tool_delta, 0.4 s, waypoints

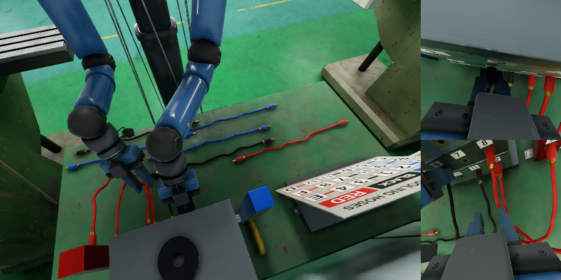R -211 527 158, 37 84 -41, -92 26 -29, 30. L -80 544 85, 15 86 -49, -96 0 -28, 16. Base. Camera 667, -3 87 50, 100 4 0

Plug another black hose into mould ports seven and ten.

R499500499 L498500498500500500513 B500500500
